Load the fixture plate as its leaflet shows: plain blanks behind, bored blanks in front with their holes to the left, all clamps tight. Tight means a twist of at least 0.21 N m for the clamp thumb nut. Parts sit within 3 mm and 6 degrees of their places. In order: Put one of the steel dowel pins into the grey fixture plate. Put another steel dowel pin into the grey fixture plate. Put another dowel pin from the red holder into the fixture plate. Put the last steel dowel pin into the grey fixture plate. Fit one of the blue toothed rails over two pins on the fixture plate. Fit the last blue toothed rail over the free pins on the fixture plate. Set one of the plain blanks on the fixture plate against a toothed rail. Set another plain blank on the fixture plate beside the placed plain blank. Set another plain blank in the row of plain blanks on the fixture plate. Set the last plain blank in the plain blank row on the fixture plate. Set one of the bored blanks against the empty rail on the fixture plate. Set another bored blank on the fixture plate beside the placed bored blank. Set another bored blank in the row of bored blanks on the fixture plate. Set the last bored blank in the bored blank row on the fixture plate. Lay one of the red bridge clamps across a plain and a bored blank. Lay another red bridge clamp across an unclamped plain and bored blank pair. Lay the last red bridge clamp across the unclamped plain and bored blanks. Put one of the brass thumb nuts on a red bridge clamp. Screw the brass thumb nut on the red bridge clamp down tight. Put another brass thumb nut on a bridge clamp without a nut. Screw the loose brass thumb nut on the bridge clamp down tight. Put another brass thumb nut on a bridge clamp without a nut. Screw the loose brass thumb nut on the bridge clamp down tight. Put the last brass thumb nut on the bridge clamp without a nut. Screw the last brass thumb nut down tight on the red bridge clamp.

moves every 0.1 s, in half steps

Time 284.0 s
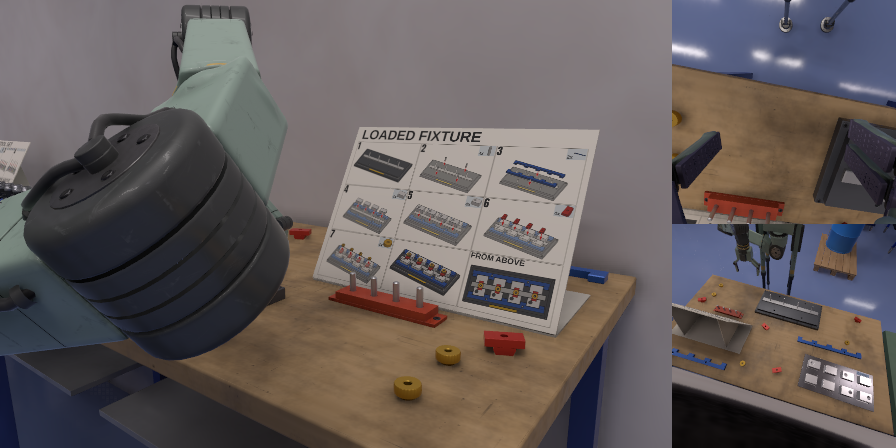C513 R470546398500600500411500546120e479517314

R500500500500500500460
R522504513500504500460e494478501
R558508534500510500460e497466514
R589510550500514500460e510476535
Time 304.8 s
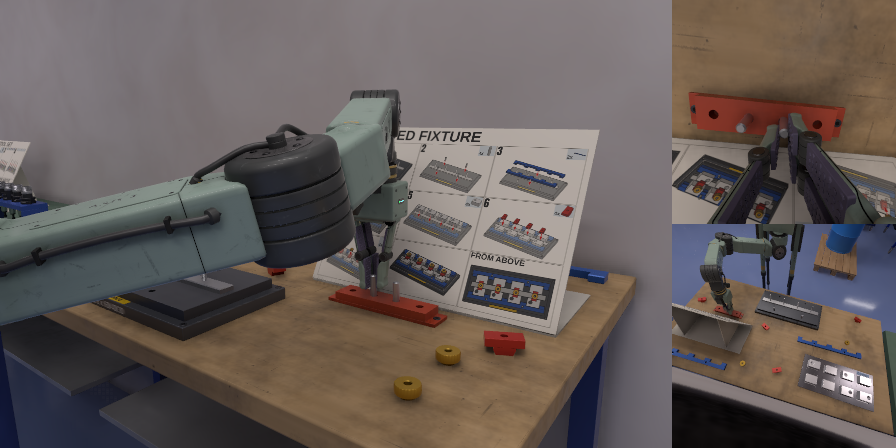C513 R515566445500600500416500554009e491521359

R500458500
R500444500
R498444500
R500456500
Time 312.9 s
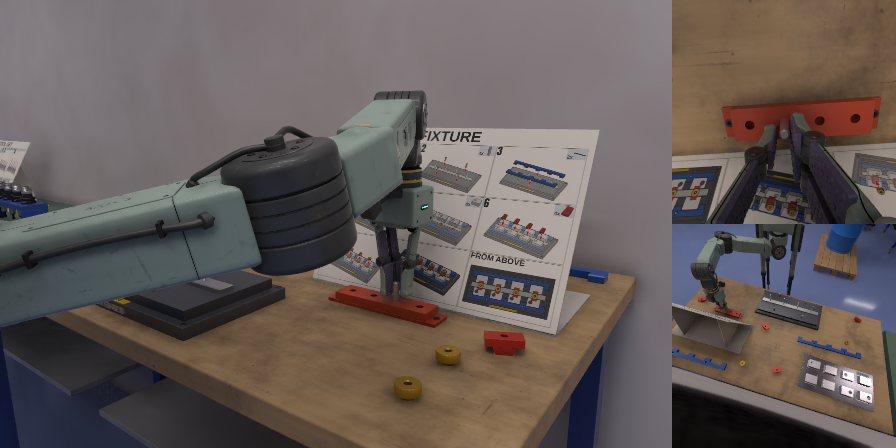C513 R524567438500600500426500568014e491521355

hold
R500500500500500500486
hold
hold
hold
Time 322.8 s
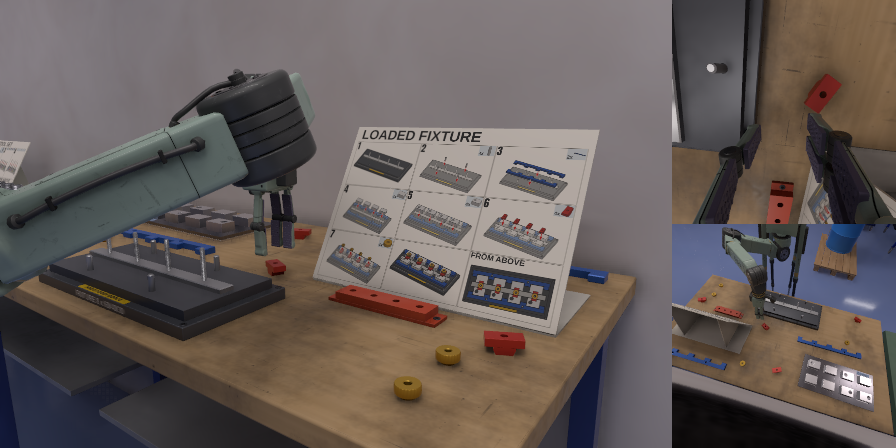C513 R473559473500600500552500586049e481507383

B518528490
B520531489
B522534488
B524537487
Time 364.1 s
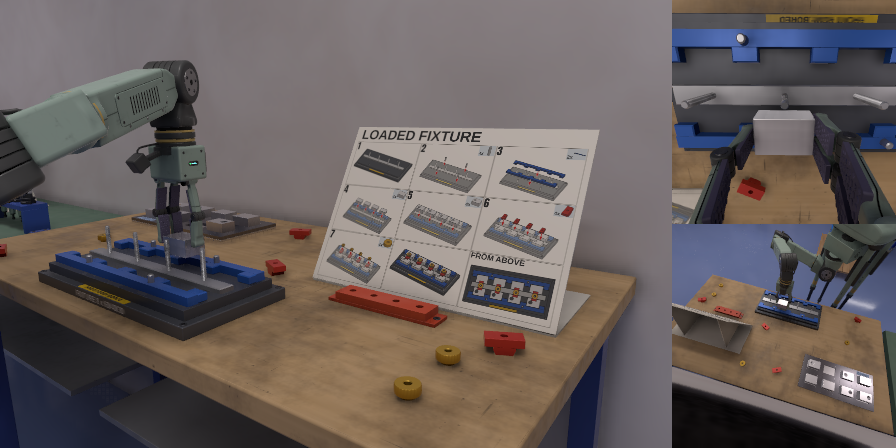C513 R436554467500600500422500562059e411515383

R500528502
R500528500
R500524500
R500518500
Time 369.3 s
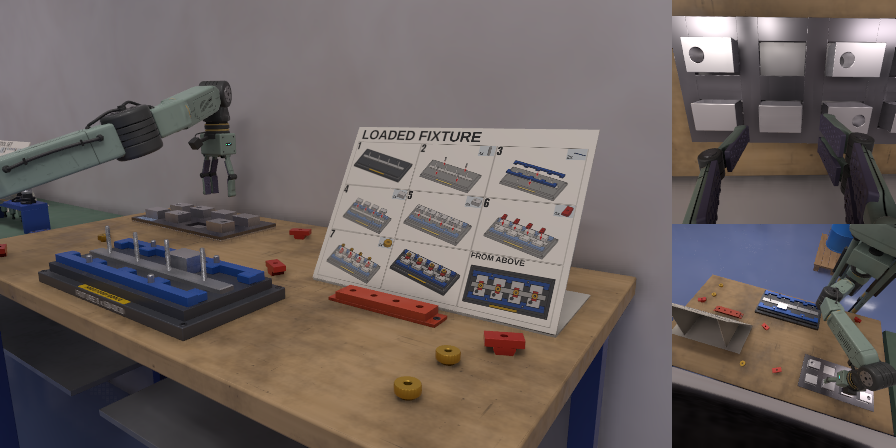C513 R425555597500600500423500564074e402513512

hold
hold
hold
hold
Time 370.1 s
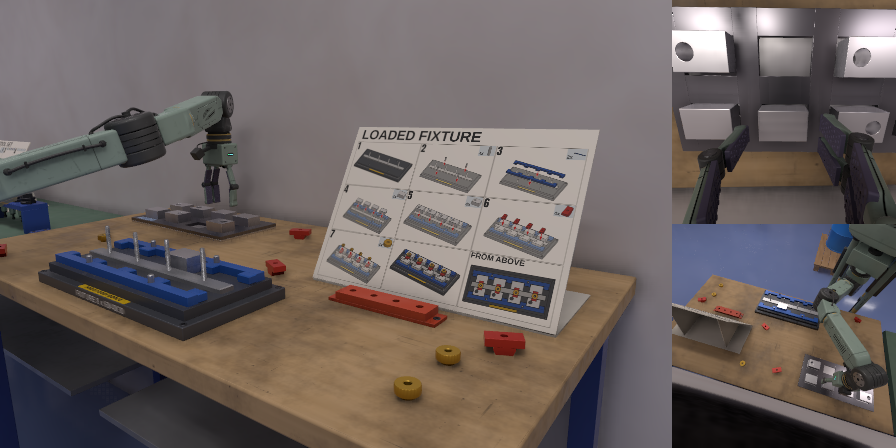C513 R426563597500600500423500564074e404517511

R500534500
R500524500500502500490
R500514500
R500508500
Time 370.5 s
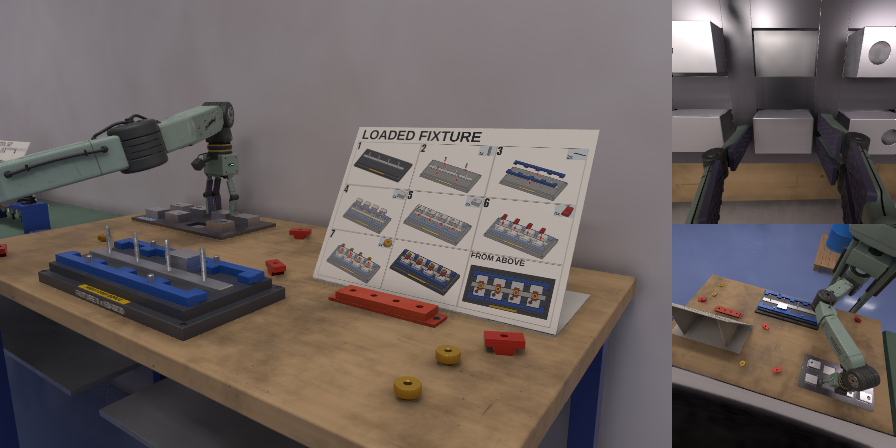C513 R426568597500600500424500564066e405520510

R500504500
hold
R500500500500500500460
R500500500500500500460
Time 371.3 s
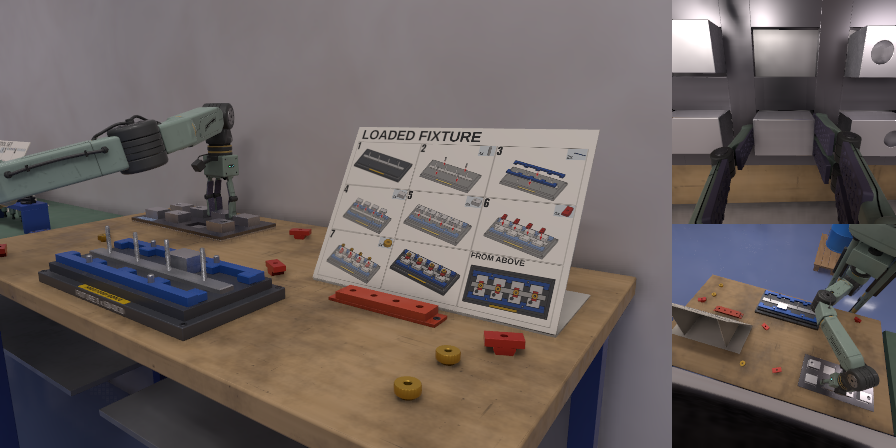C513 R426568597500600500424500564059e405520510

R500458500
R500440500
R500446500
R500472502
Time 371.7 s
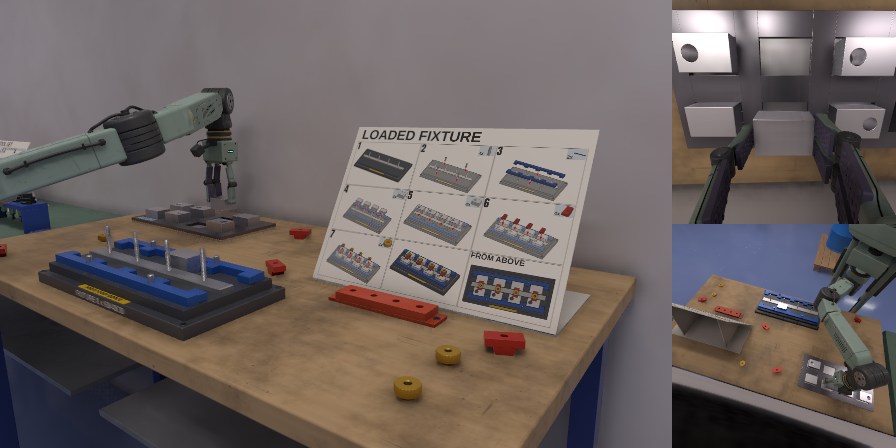C513 R426558597500600500424500564059e403515511

R500494500
hold
hold
hold
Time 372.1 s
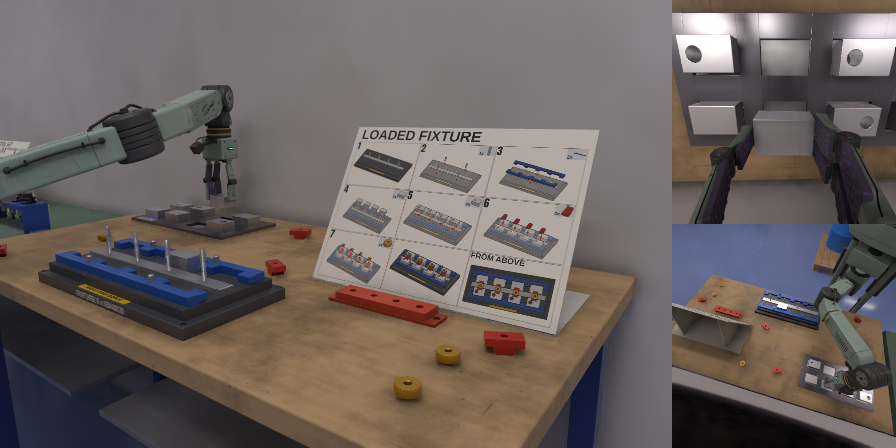C513 R426558597500600500424500564059e403515512

R507494461500524500500
R517490420500550500500
R525482385502568500500
R525482374500576500500
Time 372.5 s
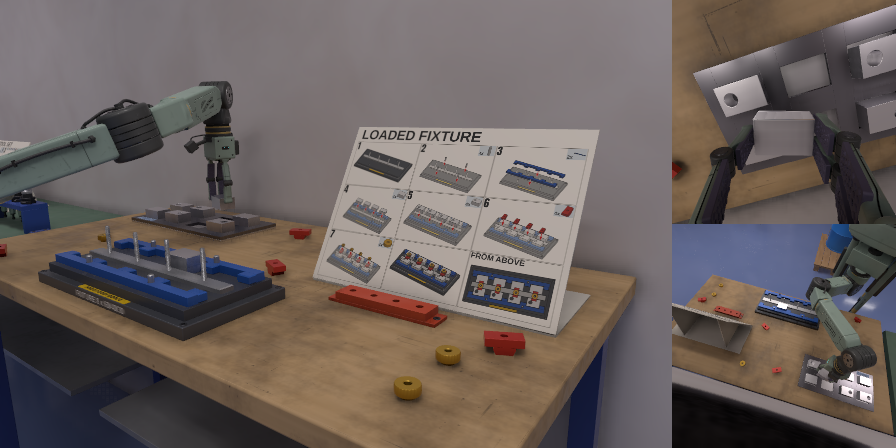C513 R430556580500600501452499588059e407513497

R525482368500582502500
R525482366500584502500
R527482369500580502500
R527482369498582501500
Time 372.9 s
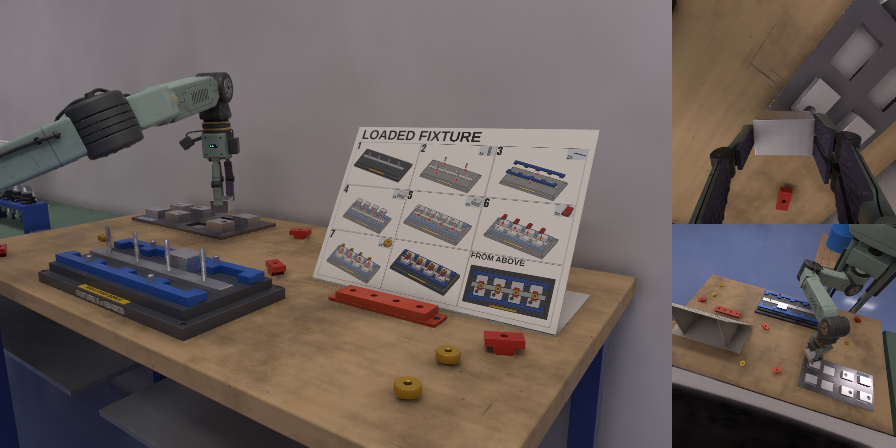C513 R435552552501600501510499600059e407508470

R527482369498582501500
R525482368498582501500
R527482367500582502500e454472399
R527482367500582500500
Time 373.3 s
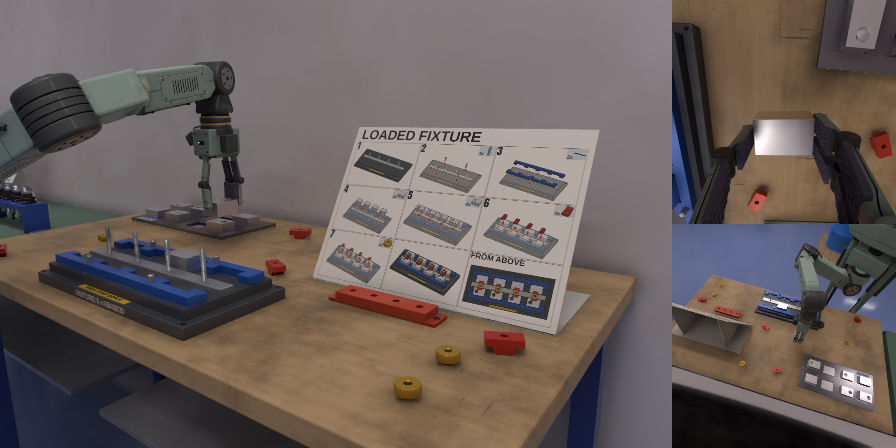C513 R440549524500600501564499576059e399503448

R526482371500582500500e452488415
R524482370498582501500e461510421
R527484369498582501500
R526484371500580500500
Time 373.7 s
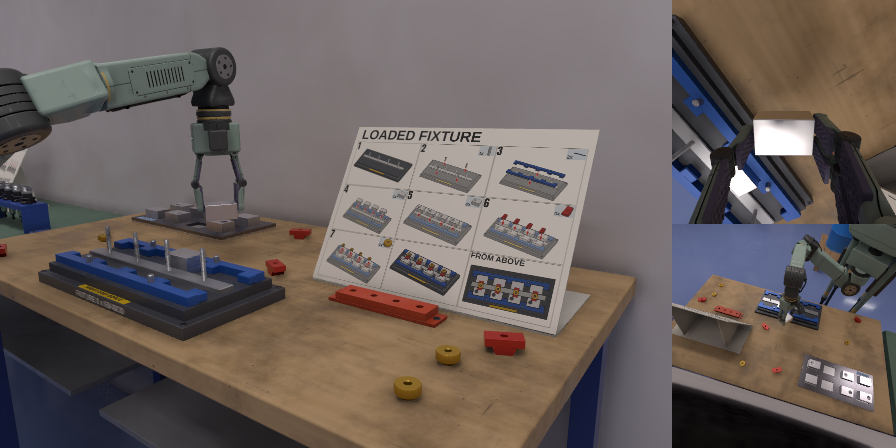C513 R445546500500600500594500533059e390503430

R526484371500580500500
R527482369498580500500
R527482369498580501500e461502458
R526484372498578500500e470512462
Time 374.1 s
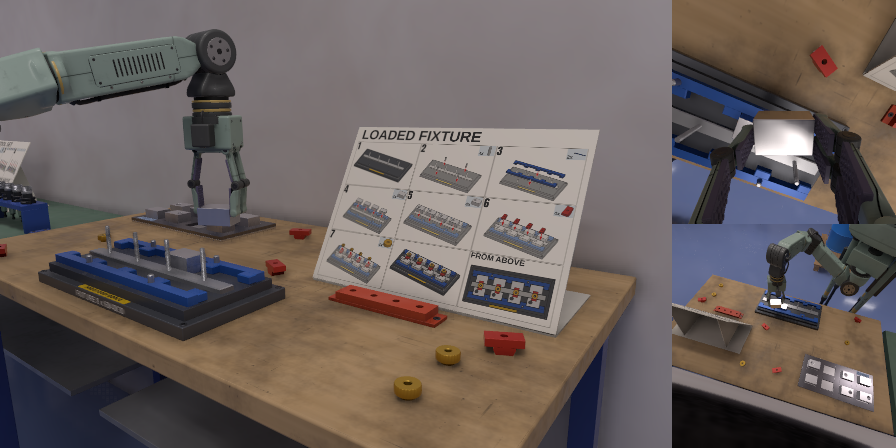C513 R451542469500600500595500468059e380501420

R522496390500568500500
R516510413500554500500
R509536451498532500500
R505556481498512500500
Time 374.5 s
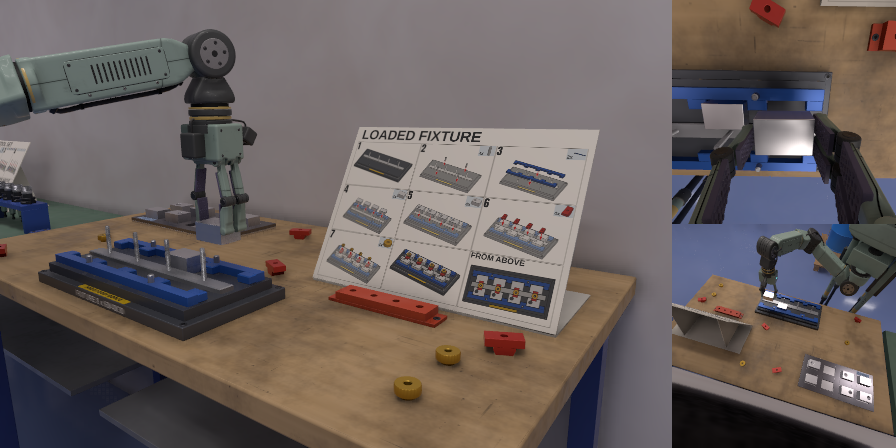C513 R454547453500600500579500438059e375504414

R503552497
R500532500500500500500
R500512500
R500502500
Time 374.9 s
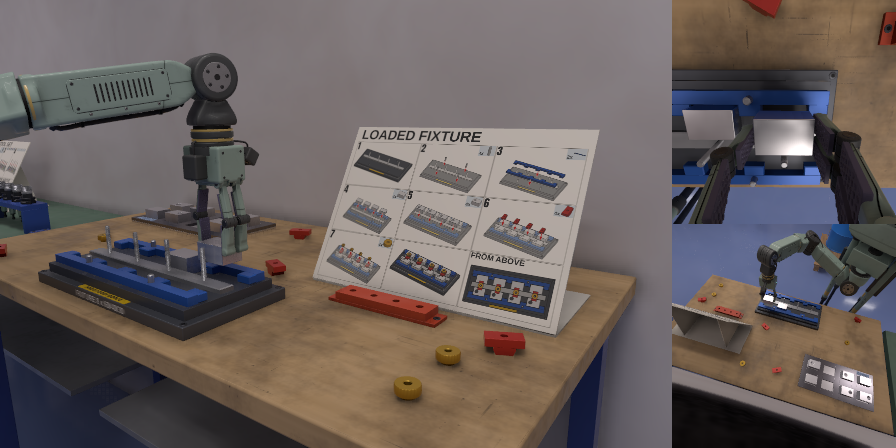C513 R454553453500600500578500438059e375507412

hold
hold
R500510502
R500520500
R500528500
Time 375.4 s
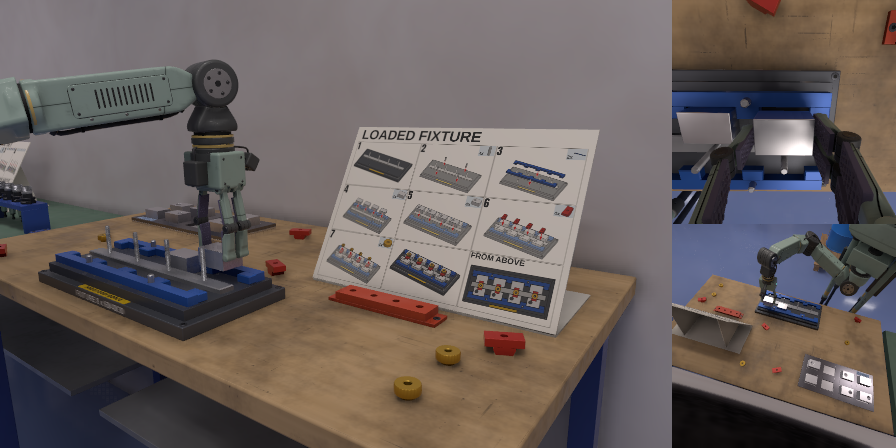C513 R454556453500600500578500438059e375508412

R500528500
R500524500
R500518500
R500510500
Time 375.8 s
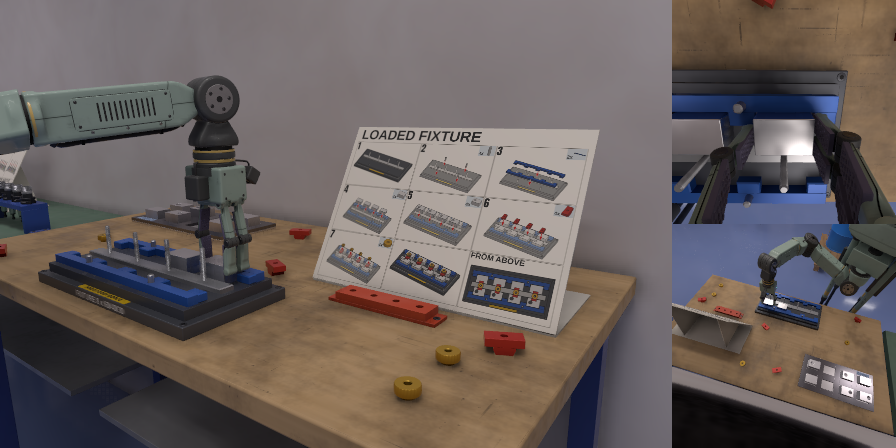C513 R454561453500600500578500438059e375510411

hold
hold
R500500500500500500515
R500500500500500500512
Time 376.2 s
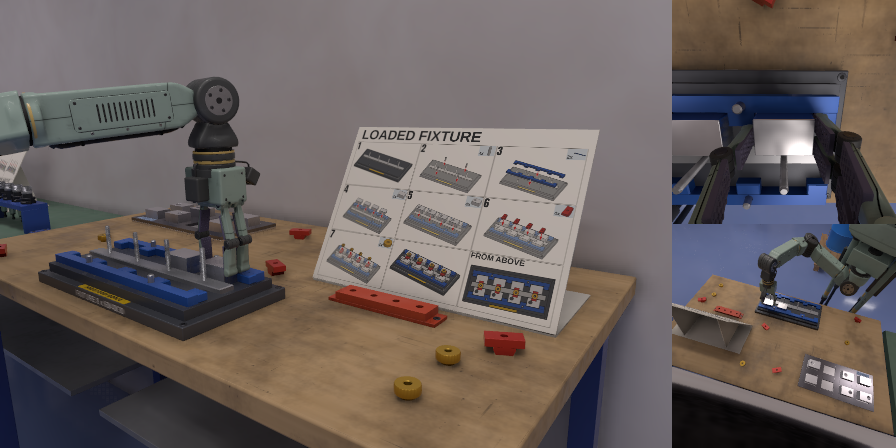C513 R454561453500600500578500438060e375511411

hold
hold
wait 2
R500498500
R500496500
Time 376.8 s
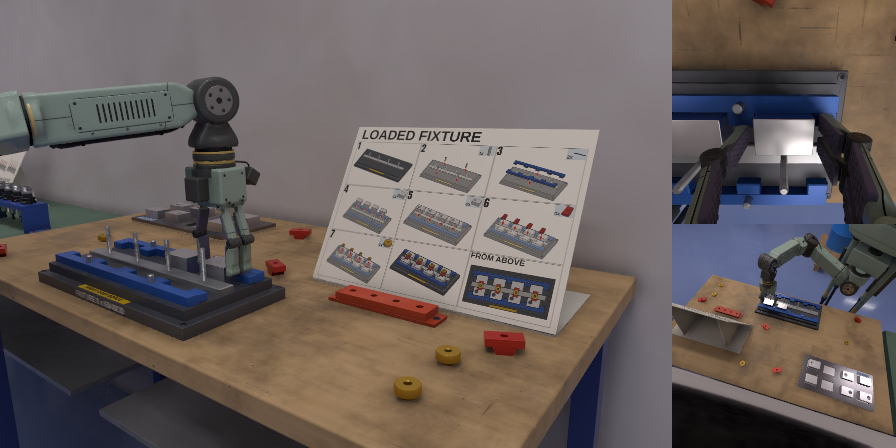C513 R454561453500600500578500438072e375511411

R500488502
R498468508
R499452520500500500505
R496460552
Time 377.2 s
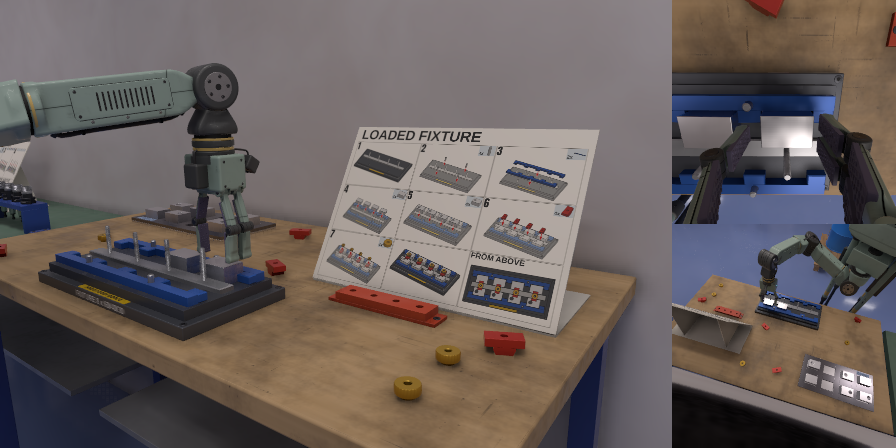C513 R454555455500600500578500438072e376508412

R493482585
R490496606
R489502617500502500497
R488504622
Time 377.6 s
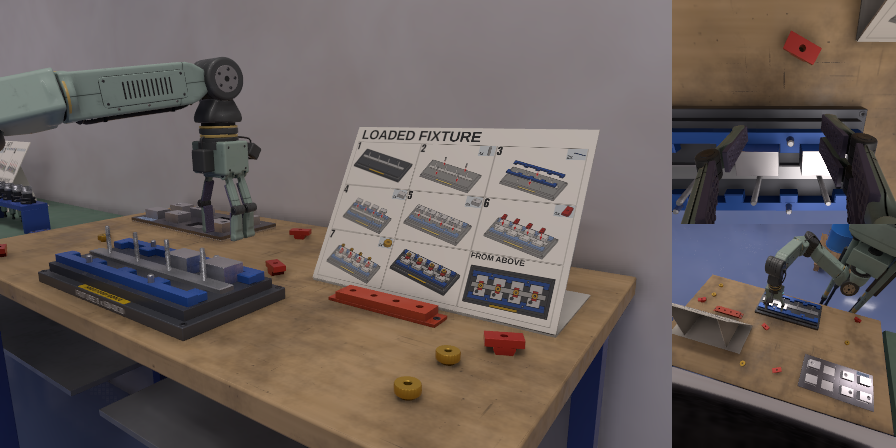C513 R452553476500600500578500438077e382505420

R490504623500500500507
R490502623
R488502622e549508565
R488502622e552522568
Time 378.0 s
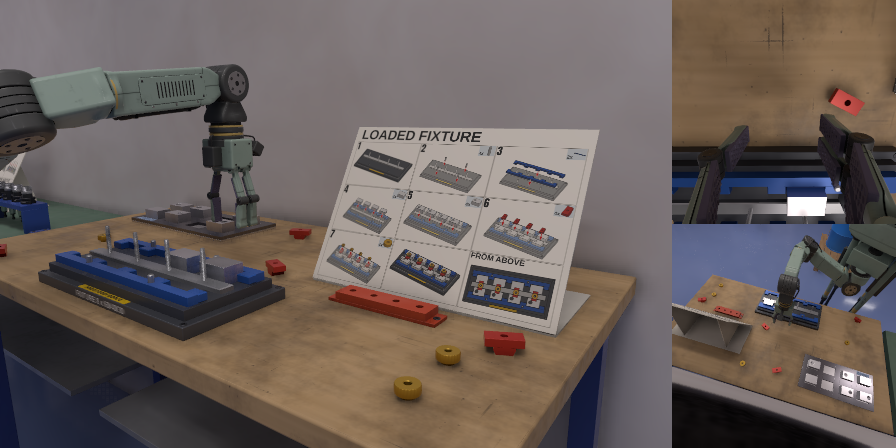C513 R450553502500600499578500438074e393504434

R489504625502502499500
R490504623
R488502620
R488502622
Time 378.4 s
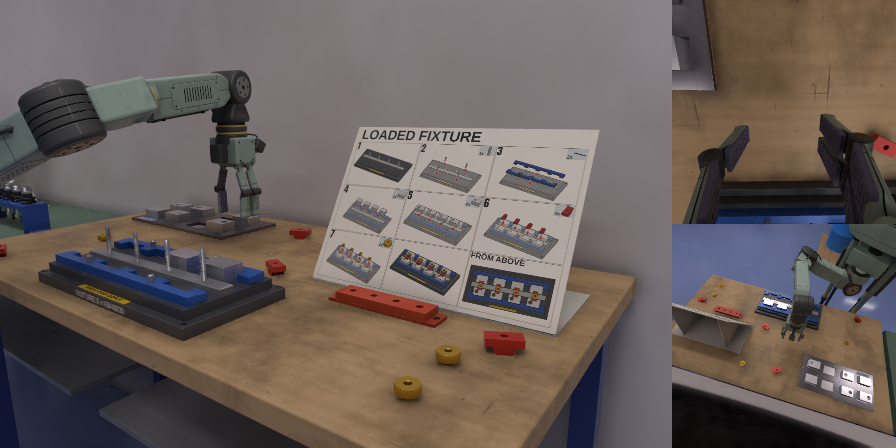C513 R448554528500600500577500437074e402505452

R488504622
R488504622
R490502623
R490502621
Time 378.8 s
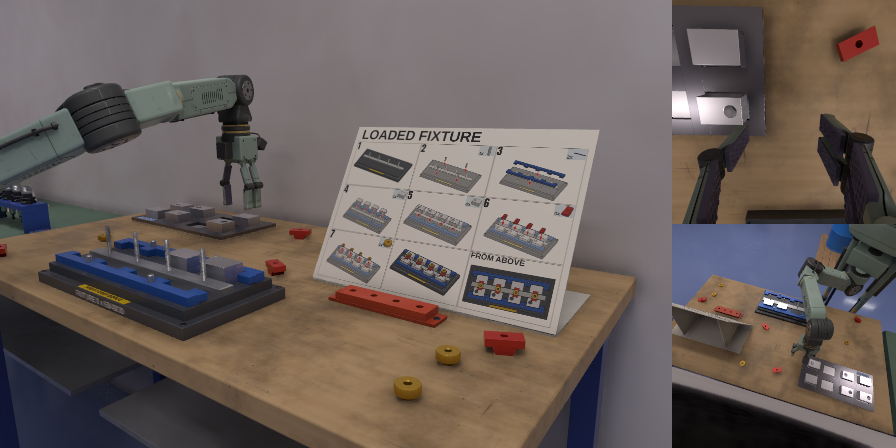C513 R445554554500600500577500437074e406506474

R490504623
R490510613
R491516592500502498500
R495532558
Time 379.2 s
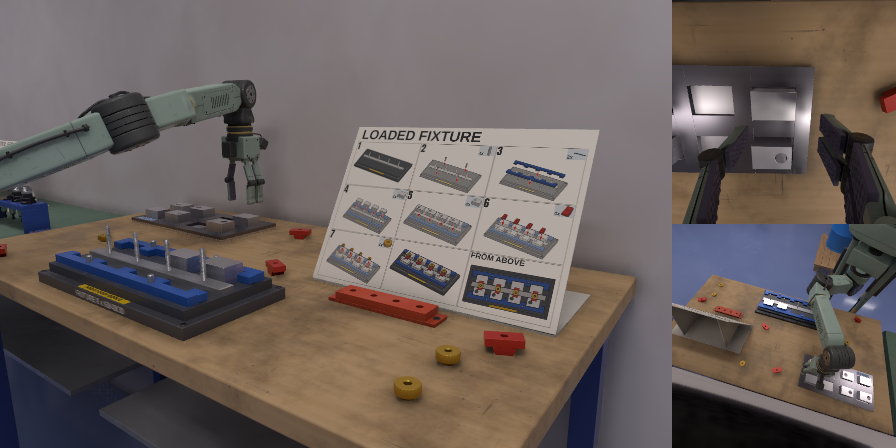C513 R443556578500600499577500436074e406509498

R499546529
R502536509
R502514500502500500500
hold
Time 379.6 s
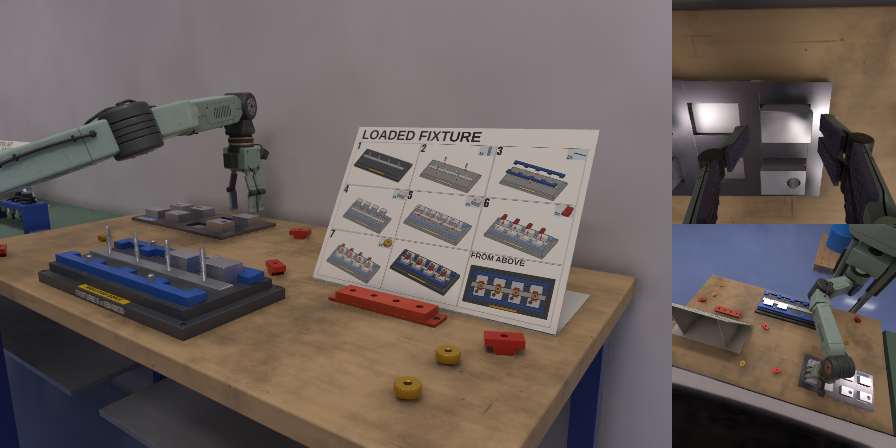C513 R443563582500600500577500436074e406512500

hold
hold
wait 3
R500500498
hold
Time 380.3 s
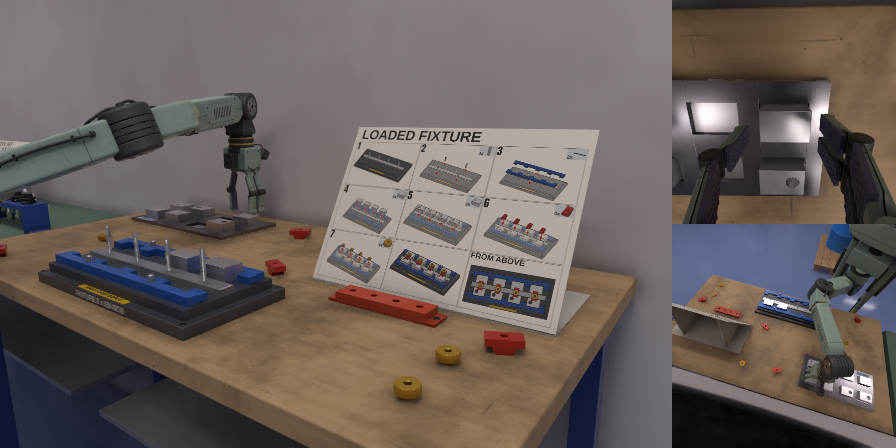C513 R443563582500600500577500436074e406512500

hold
hold
R501510502
R503522503
R504526501
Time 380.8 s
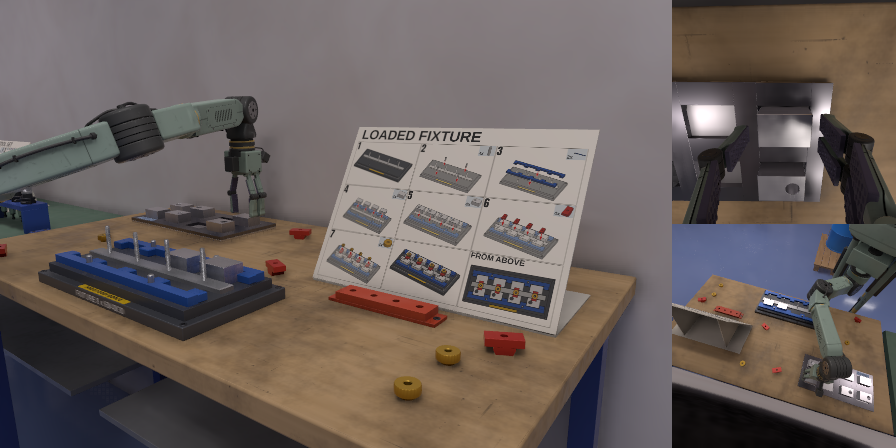C513 R443565582500600500577500436074e406513500

R502522500500500500490
R500514500
R500508500
hold
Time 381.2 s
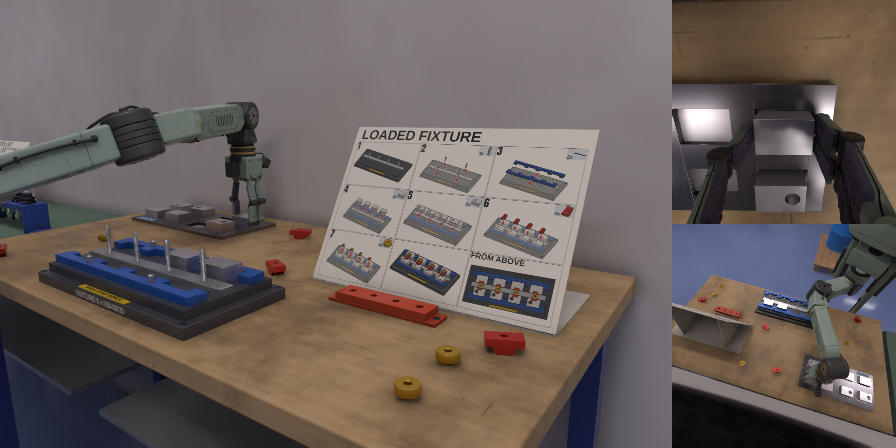C513 R443569582500600500577500436064e407515500

hold
R500500500500500500460
R500500500500500500460
R500500500500500500460
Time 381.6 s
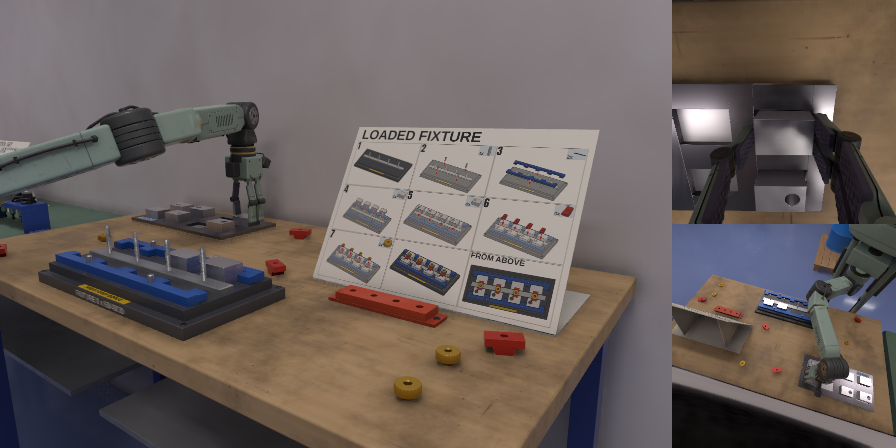C513 R444569582500600500577500436060e407515500

R500500500500500500490
R500492500500500500490
R500478500500500500490
R498458500
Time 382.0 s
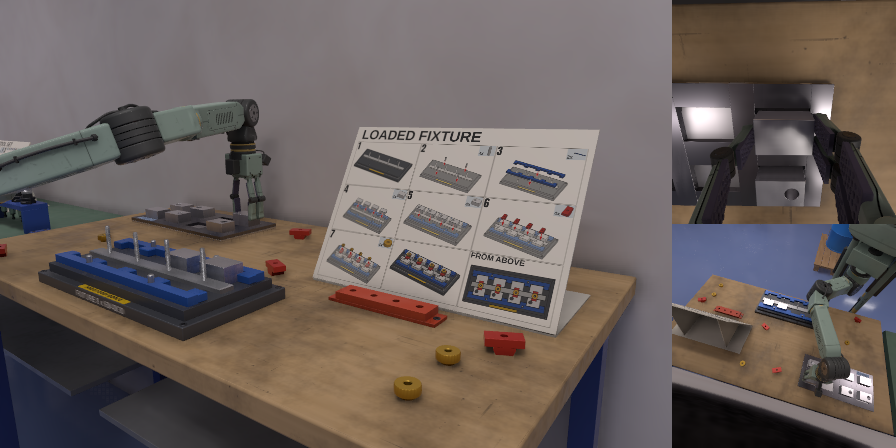C513 R443566582500600500577500436059e407514500

R498442500
R500448500
R500472502
hold
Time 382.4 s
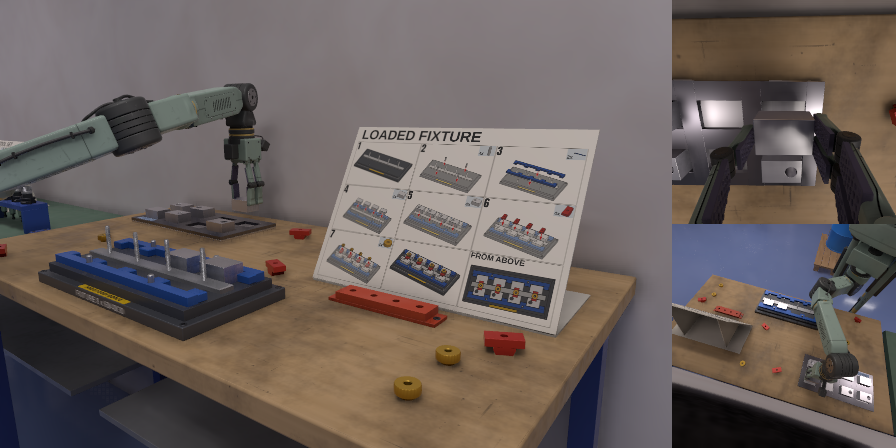C513 R443558582500600500577500436059e405510501

hold
hold
R491492459
R480484417
R475476385
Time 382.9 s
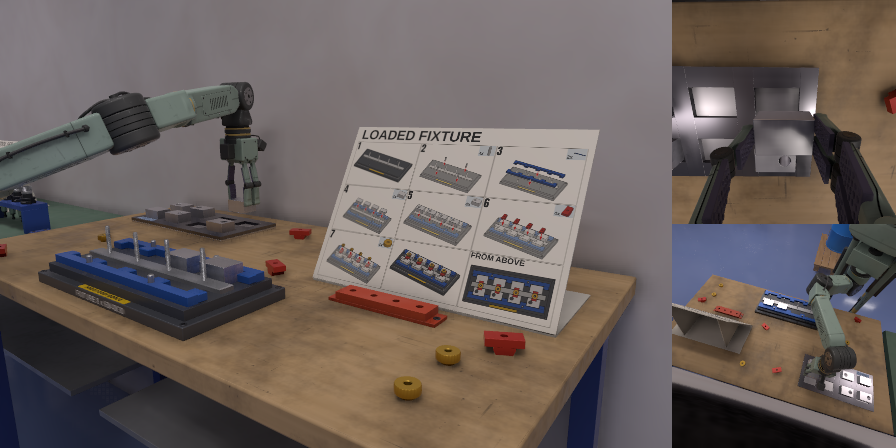C513 R441556574501600500577500436059e406508492

R470474374500498502500
R468476373
R468476373
R467476369
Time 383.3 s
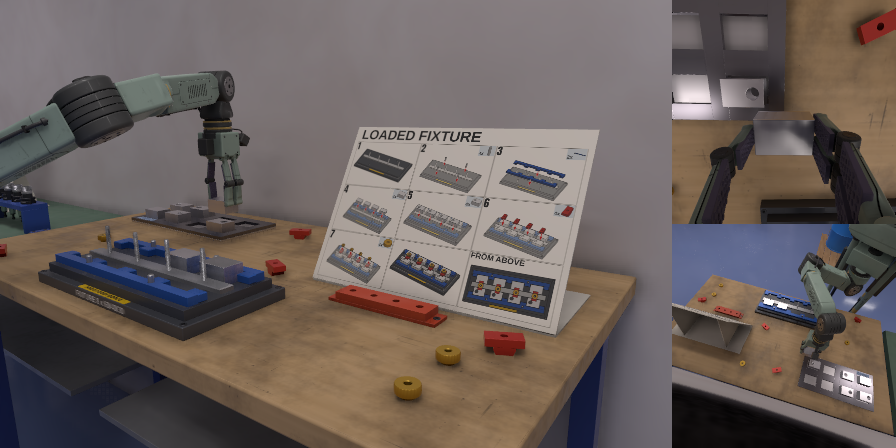C513 R435551548501600501577500437059e404502463

R467476369
R469476369
R468476371500498502500
R468476371
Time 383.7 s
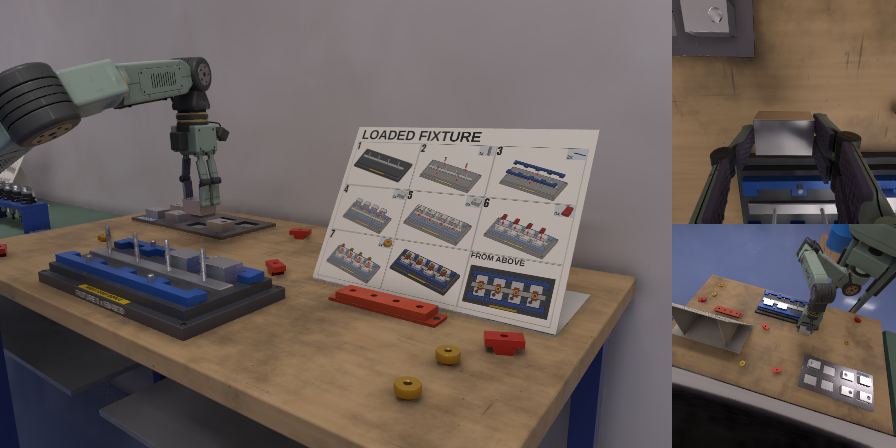C513 R428547521501600501578500437059e393500438

R468478371
R468478371
R468478373498498501500
R472488391
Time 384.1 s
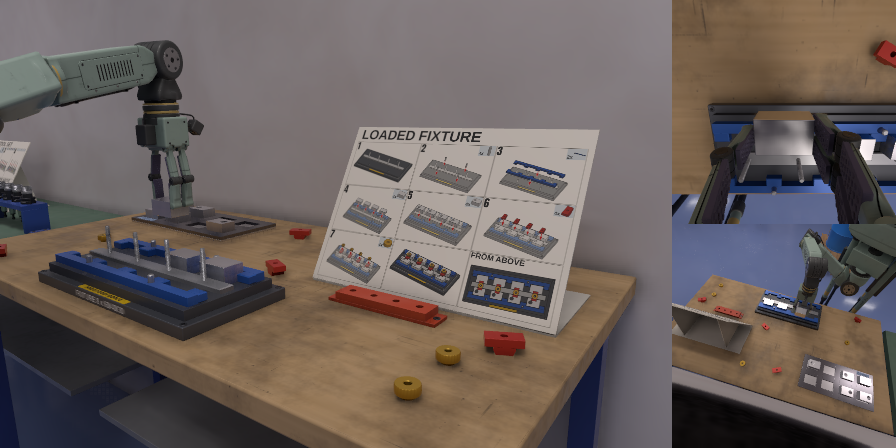C513 R421542494501600501578500438059e378502417

R477506413
R488534448
R494554474
R497552493
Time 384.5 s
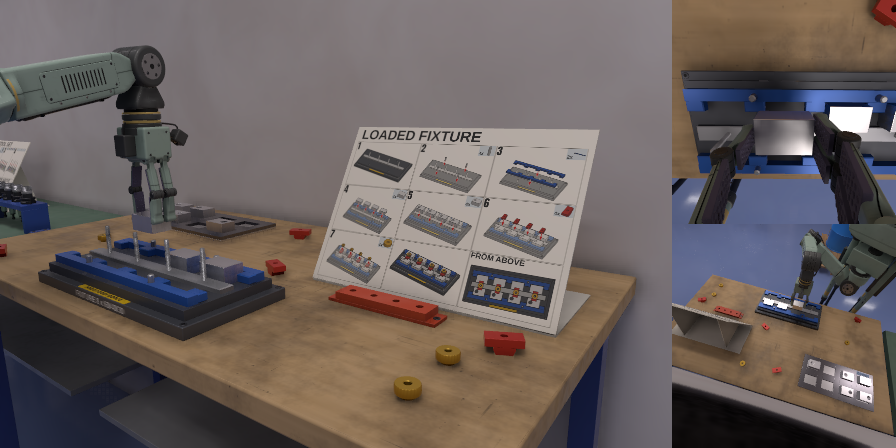C513 R418548481500600500579500438059e370508408

R500534500
R500514500
hold
hold
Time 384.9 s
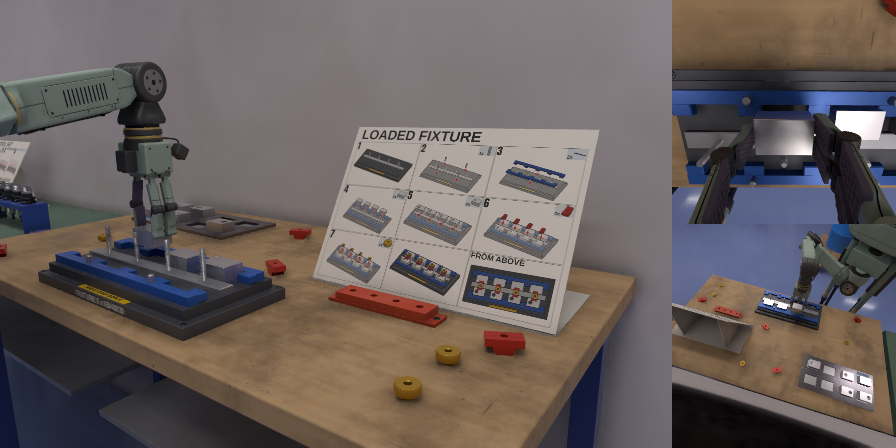C513 R418553481500600500579500438059e370510407

R500510500
R500520500
R500528500
R500528500
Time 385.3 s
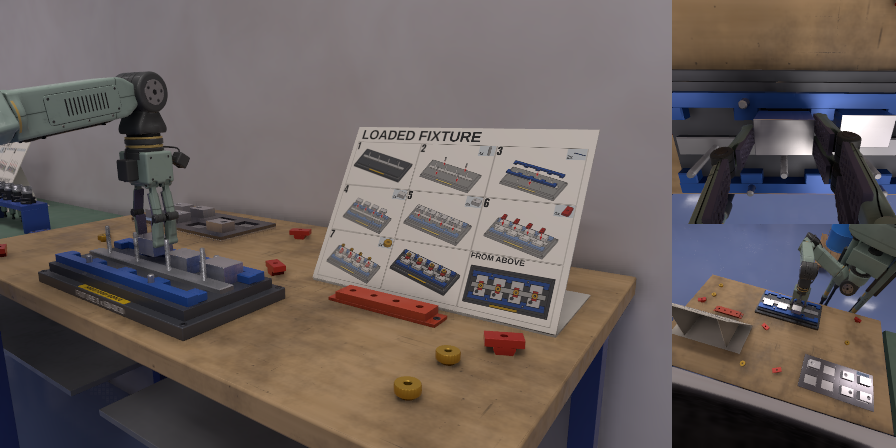C513 R418557481500600500579500438059e370512407

R500524500
R500518500
R500510500
hold
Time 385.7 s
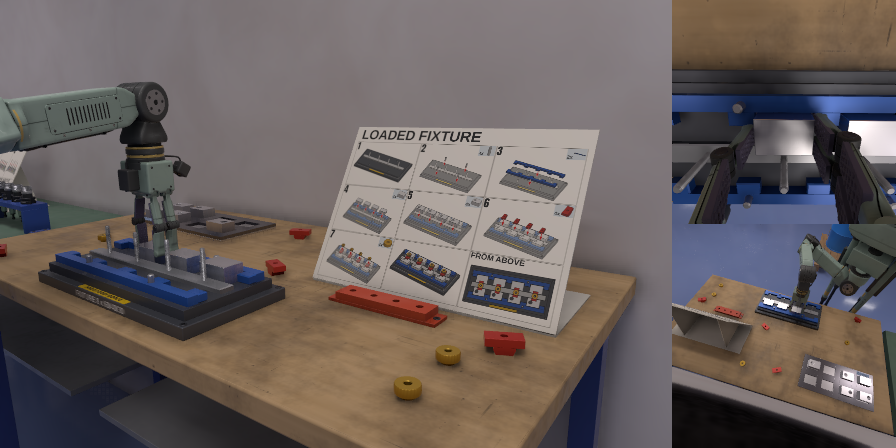C513 R418561481500600500579500438059e370514406

hold
R500500500500500500514
R500500500500500500512
hold
hold
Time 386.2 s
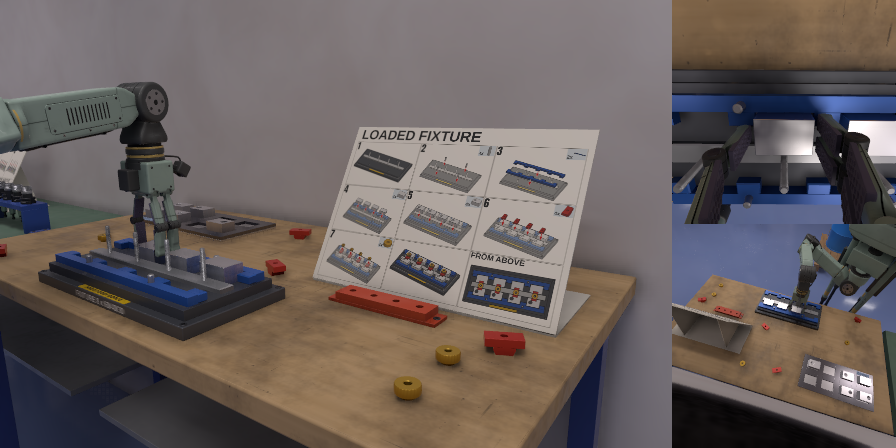C513 R418561481500600500579500438071e370514406

hold
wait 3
R500496500
R500492500
R499478504500498500500
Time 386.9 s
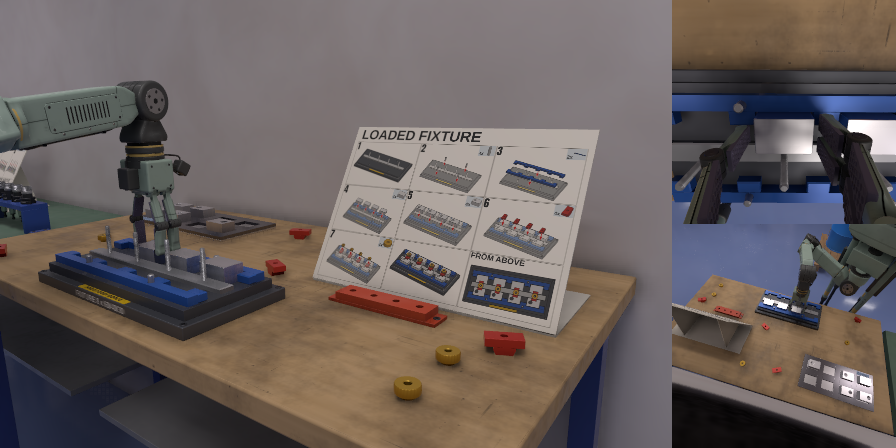C513 R418560481500600500578500438072e370514406

R497458512500492500500
R489454537500476500505
R477474571500452500500
R468492601500430500500
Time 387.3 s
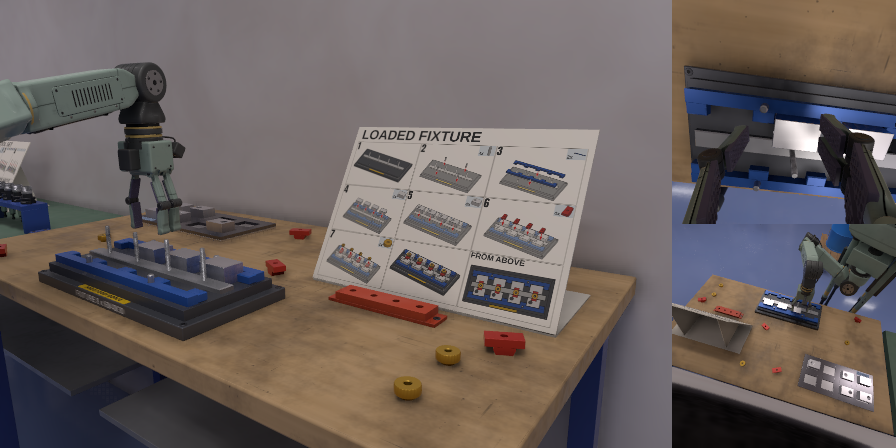C513 R417553487500600500586500448074e375510411

R463502615500420500500
R459502622500416500497
R459504622500416500500
R461504624502416500500
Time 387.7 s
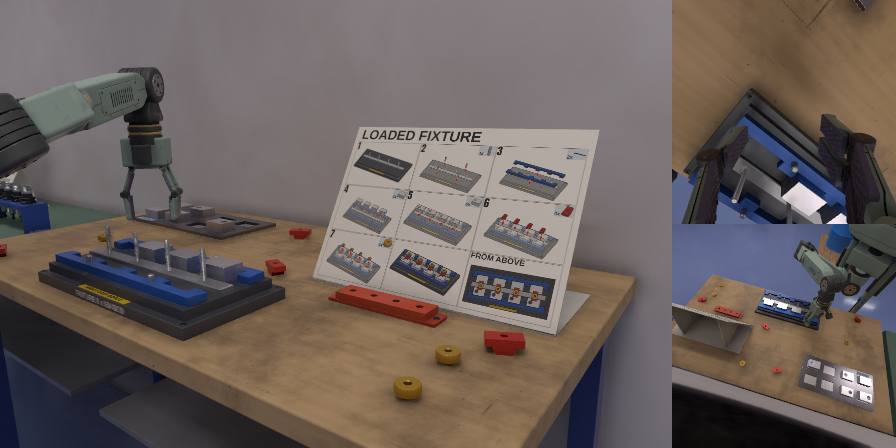C513 R407553515500600500599500513074e392511428

R462504620502416500500
R462502620502416500500
R461502622500416500500
R461504624500416500500
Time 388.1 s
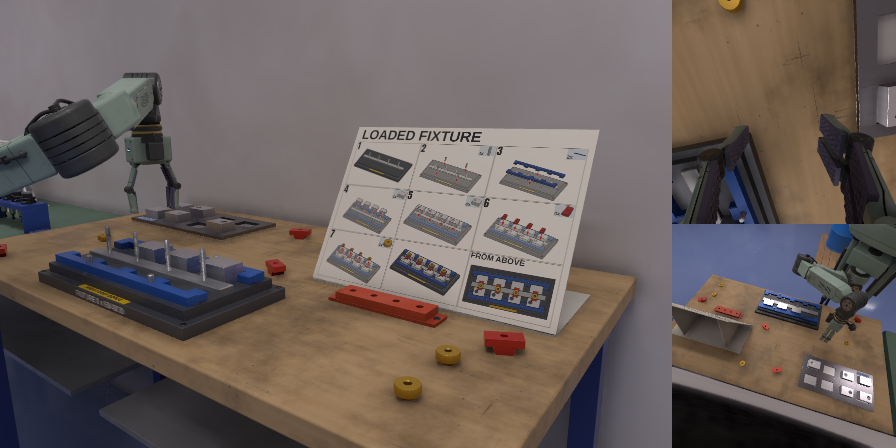C513 R399553541500600499573500569074e405513453

R458504626502414500500e522492626
R461504622502416500500e509486621
R463502623502416500500e503498626
R463502623502416500500
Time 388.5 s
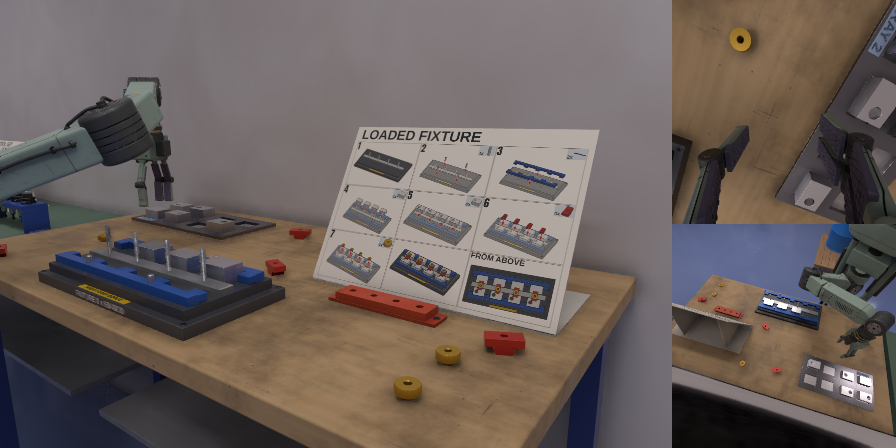C513 R392554564500600499525501597074e409512481

R461504622502416500500
R461504624502414499500
R463502625502414499500
R464506617502420500500
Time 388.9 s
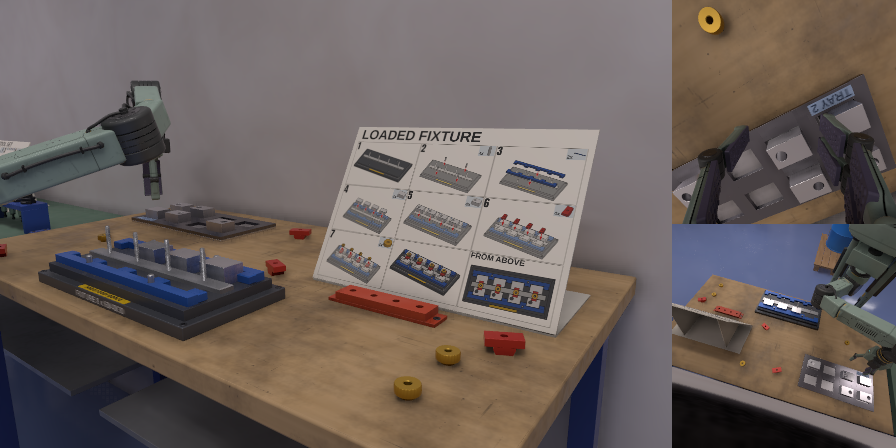C513 R383554590500600499463501593074e404515509

R467510605502428500500
R477524583504444499500
R489544547504468499500
R500544516502488499500
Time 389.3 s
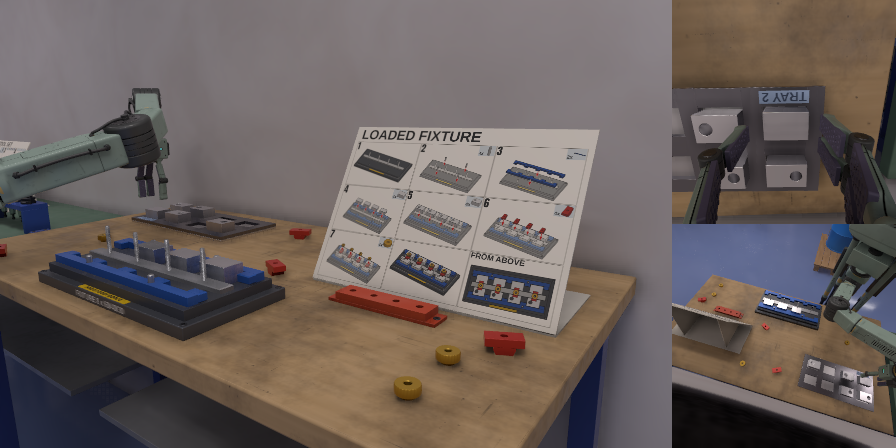C513 R376560611500600499424500565074e397519525

R503526505
hold
hold
hold
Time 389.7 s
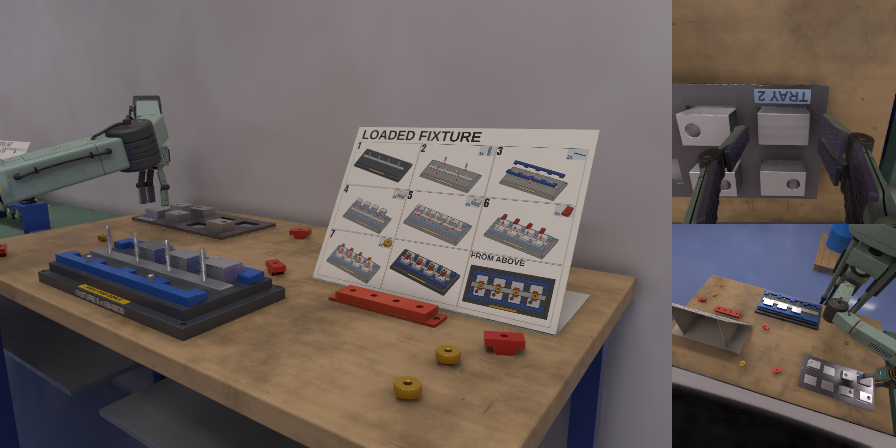C513 R377563611500600499423500564074e397520525

hold
R502512500
R501524502
R501526502500502500500
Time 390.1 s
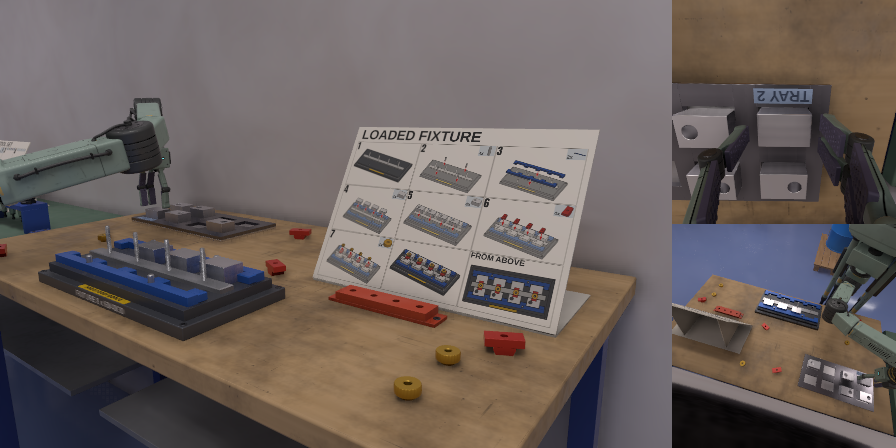C513 R377565611500600500423500564074e398521525

R500520500500502500490
R500514498
R500510500
hold
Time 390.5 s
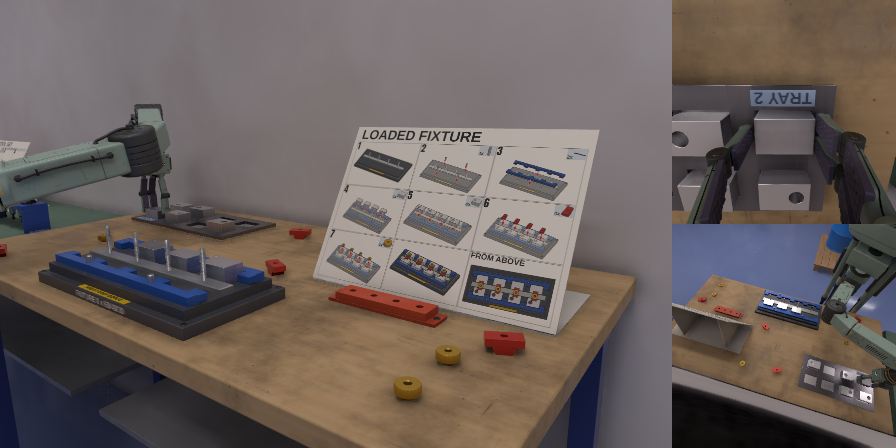C513 R377569611500600500424500565064e398523525

hold
R500500500500500500460
R502500500500500500460
R500500500500500500460
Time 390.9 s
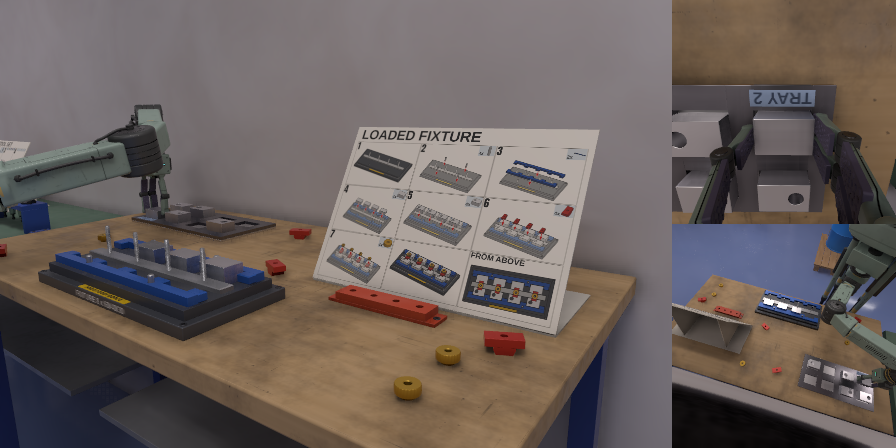C513 R377569612500600500424500564060e398523525

R500500500500500500490
R500498500500500500490
R500486500500500500490
R500468500
